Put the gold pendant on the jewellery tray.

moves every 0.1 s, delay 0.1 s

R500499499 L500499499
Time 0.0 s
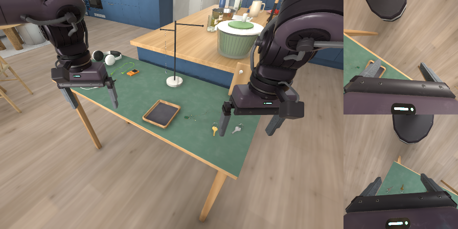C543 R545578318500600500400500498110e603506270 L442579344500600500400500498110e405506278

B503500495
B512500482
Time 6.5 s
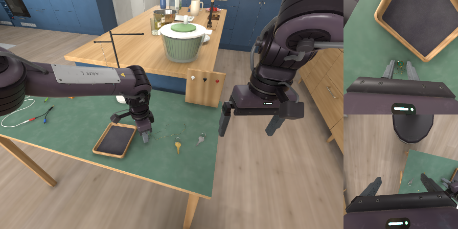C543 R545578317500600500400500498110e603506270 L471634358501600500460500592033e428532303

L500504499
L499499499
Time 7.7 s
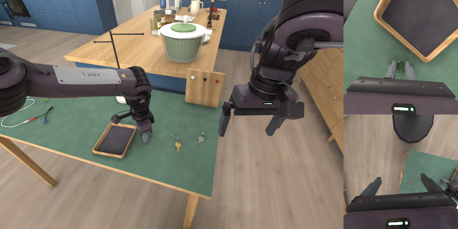C543 R545578317500600500400500498110e603506270 L471635358501600500460500592019e428532304

hold
hold
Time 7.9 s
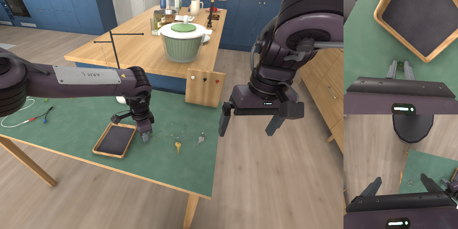C543 R545578317500600500400500498110e603506270 L471635358501600500460500592019e428532304

hold
L500495499
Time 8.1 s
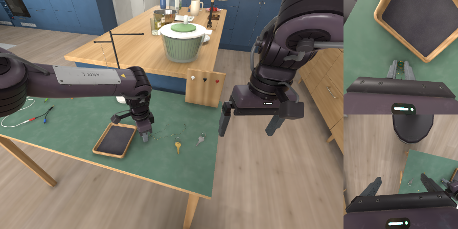C543 R545578317500600500400500498110e603506270 L471635358501600500460500592019e428532304

L501489499e500500500
L501481500e499500500
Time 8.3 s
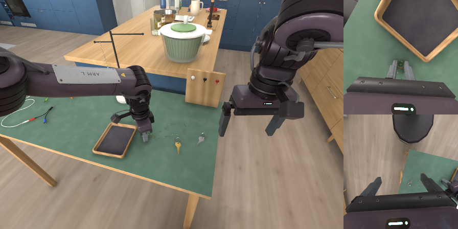C543 R545578317500600500400500498110e603506270 L471633358501600500460500592019e428532304

L502475501
L503466501
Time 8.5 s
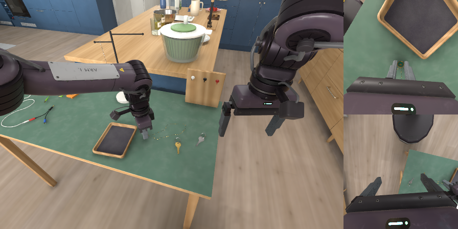C543 R545578317500600500400500498110e603506270 L471629358501600500460500592019e427532303

L504459501
L504455501e512477494
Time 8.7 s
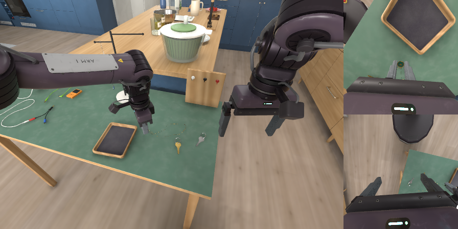C543 R545578317500600500400500498110e603506270 L472623358501600500460500592019e427528302

L505453501e516474492
L504452502500499501500
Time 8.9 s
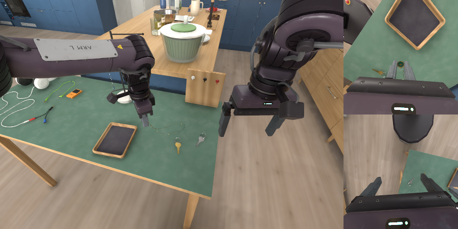C543 R545578317500600500400500498110e603506270 L473611359501600500460500592019e428523300

L504452502
L502452502e520478490
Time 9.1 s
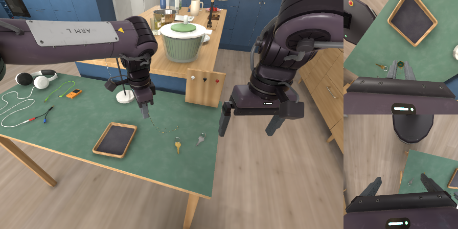C543 R545578317500600500400500498110e602506270 L474603360500600501460499592019e431517298

L499453502e523474486
L492454501e520476485
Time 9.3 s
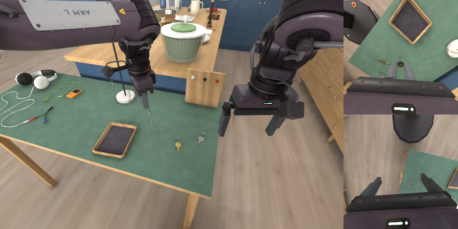C543 R545578317500600500400500498110e602506270 L475589361500600500460500592019e435512296

L483457500e515479484
L470469500e504484487
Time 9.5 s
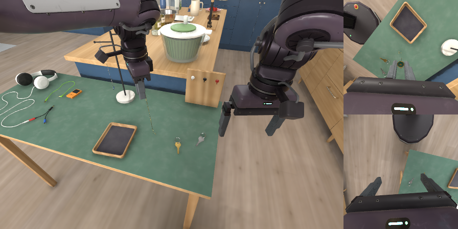C543 R545578317500600500400500498110e602506270 L472579361500600500460499592019e438506292

L459481500e491490491
L454493499
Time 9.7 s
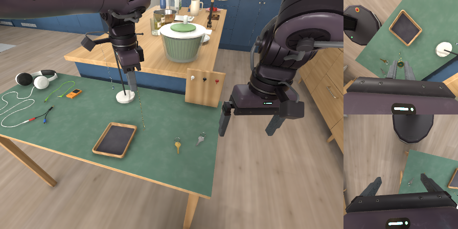C543 R545578317500600500400500498110e602506270 L465573362500600501460499592019e439502288

L456500498
L463503497
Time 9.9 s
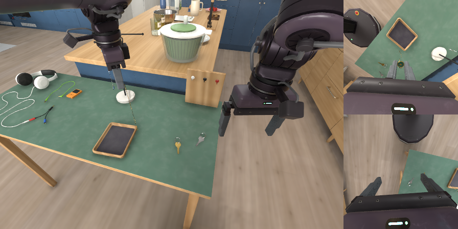C543 R545578317500600500400500498110e602506270 L455572361500600500460500591019e434500286

L471502497
L480501498
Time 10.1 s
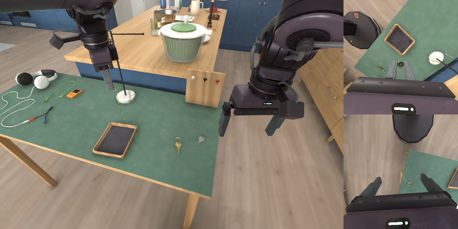C543 R545578317500600500400500498110e603506270 L448573361500600500460500592019e430500285

L488500499
L494500499
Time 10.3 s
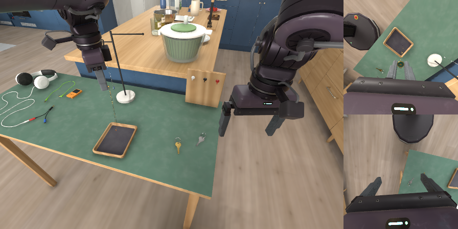C543 R545578317500600500400500498110e603506270 L444573361500600500460500592019e427500285

hold
hold
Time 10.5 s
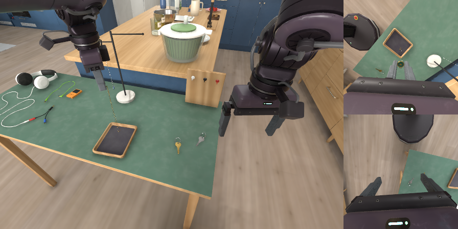C543 R545578317500600500400500498110e603506270 L443573361500600500460500592019e427500284

L500499498
hold
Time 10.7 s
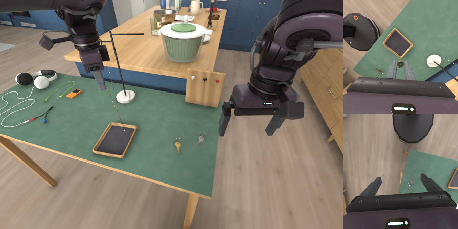C543 R545578317500600500400500498110e603506270 L443573361500600500460500591019e427500284

hold
hold
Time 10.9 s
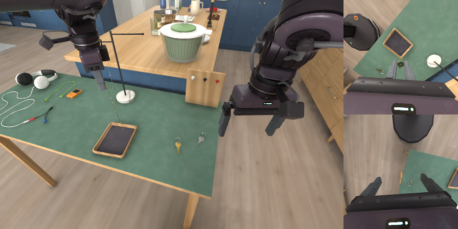C543 R545578317500600500400500498110e603506270 L443573361500600500460500591019e427500284

hold
hold
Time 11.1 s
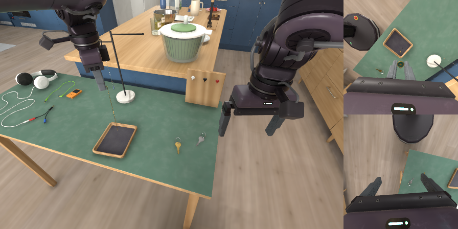C543 R545578317500600500400500498110e603506270 L443573361500600500460500591019e427500284

hold
hold
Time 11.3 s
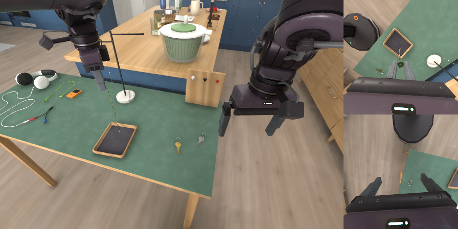C543 R545578317500600500400500498110e603506270 L443573361500600500460500591019e427500284

hold
hold
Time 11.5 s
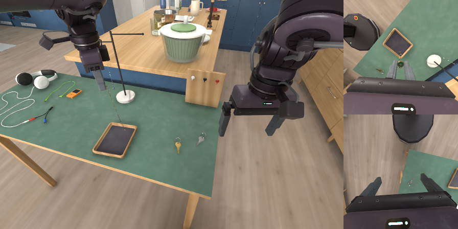C543 R545578317500600500400500498110e603506270 L443573361500600500460500591019e427500284

hold
hold
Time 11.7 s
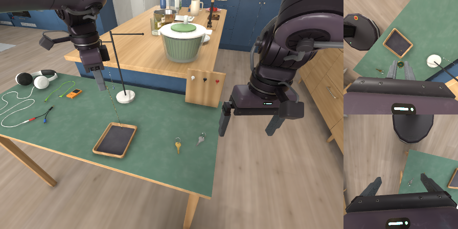C543 R545578317500600500400500498110e603506270 L443573361500600500460500591019e427500284

hold
hold
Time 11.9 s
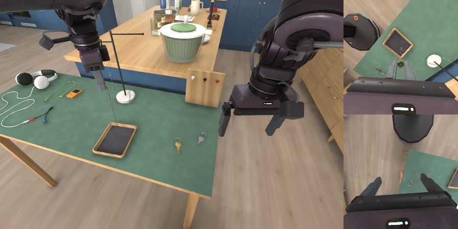C543 R545578317500600500400500498110e603506270 L443573361500600500460500591019e427500284

hold
hold
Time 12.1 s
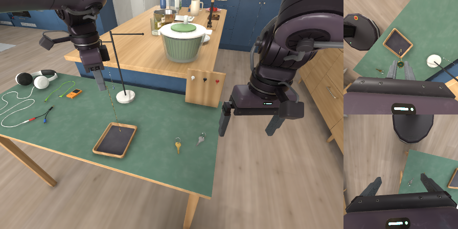C543 R545578317500600500400500498110e603506270 L443573361500600500460500591019e427500284

hold
hold
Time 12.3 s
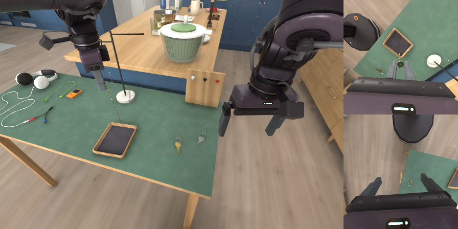C543 R545578317500600500400500498110e603506270 L443573361500600500460500591019e427500284

hold
hold
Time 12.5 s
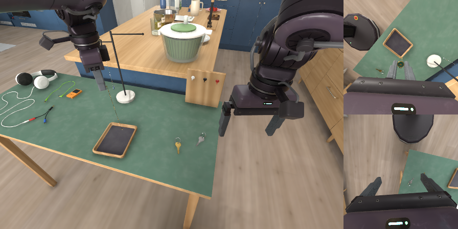C543 R545578317500600500400500498110e603506270 L443573361500600500460500591019e427500284

hold
hold
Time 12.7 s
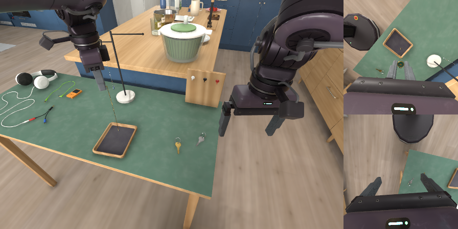C543 R545578317500600500400500498110e603506270 L443573361500600500460500591019e427500284

hold
hold
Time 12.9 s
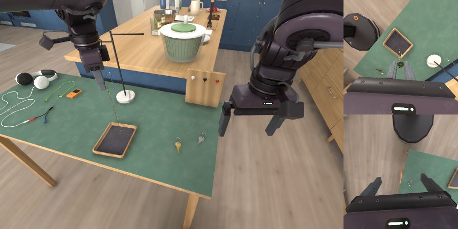C543 R545578317500600500400500498110e603506270 L443573361500600500460500591019e427500284

hold
hold
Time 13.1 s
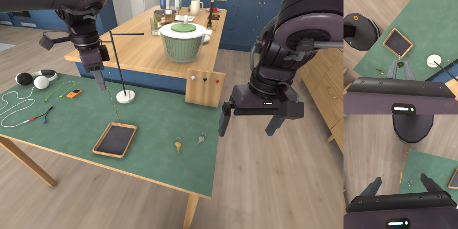C543 R545578317500600500400500498110e603506270 L443573361500600500460500591019e427500284

hold
hold
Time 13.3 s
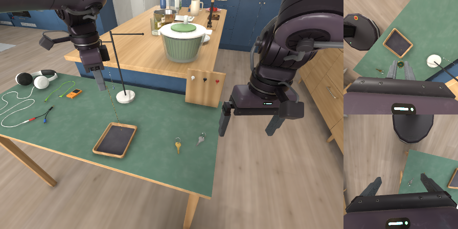C543 R545578317500600500400500498110e603506270 L443573361500600500460500591019e427500284

hold
hold
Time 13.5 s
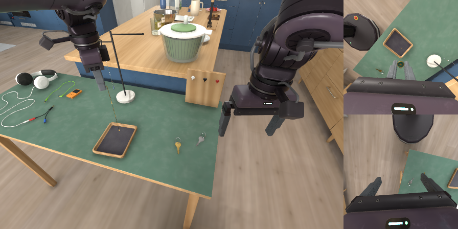C543 R545578317500600500400500498110e603506270 L443573361500600500460500591019e427500284

hold
hold
